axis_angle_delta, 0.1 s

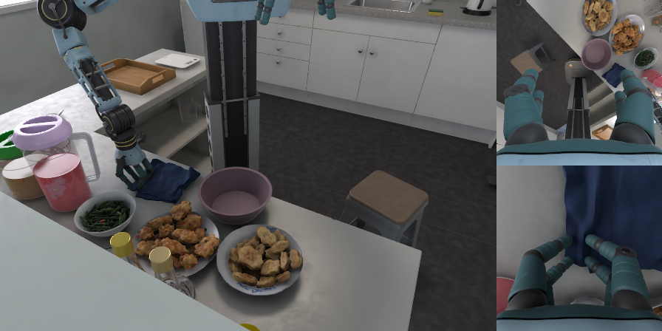R 248 -392 16, 2 3 -100, 52 86 4, 17, tips 19 -17 131, 19 16 131, -19 16 131, -19 -17 131. L 495 -5 535, 0 0 -100, 0 -100 0, 112, tips 19 66 131, 19 -66 131, -19 -66 131, -19 66 131. Camera 1120 -270 678, -77 21 -60, 27 96 -1

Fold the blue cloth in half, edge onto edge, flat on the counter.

right position: 0.0 0.0 -0.2; rotation: 0.92 -0.35 -0.17 0.2; gripper: 1.0; thumb: 0.0 0.4 0.0; index: 0.0 -0.5 0.0; middle: 0.0 -0.5 0.0; ring: 0.0 0.4 0.0
left position: 0.0 0.0 0.0; rotation: -0.49 -0.79 0.36 0.1
